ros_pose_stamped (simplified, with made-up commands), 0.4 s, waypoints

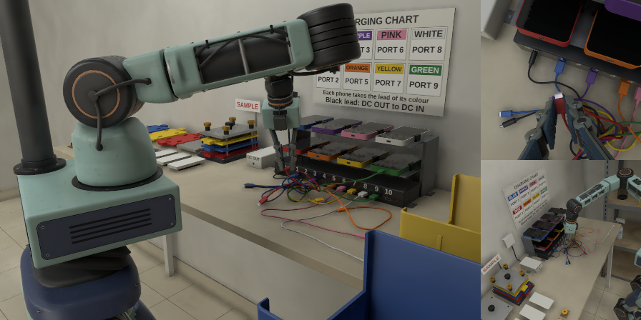R 534 209 79, 23 16 -96, 74 -67 6, 15. Base. Camera -117 -689 417, 47 84 -28, 87 -50 -3
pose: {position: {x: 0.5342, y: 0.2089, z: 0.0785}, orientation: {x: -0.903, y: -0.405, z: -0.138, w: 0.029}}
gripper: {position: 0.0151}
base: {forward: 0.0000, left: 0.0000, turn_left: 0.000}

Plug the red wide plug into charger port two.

pose: {position: {x: 0.5737, y: 0.2151, z: 0.0559}, orientation: {x: -0.977, y: -0.154, z: -0.146, w: 0.020}}
gripper: {position: 0.0000}
base: {forward: 0.0000, left: -0.0001, turn_left: 0.000}
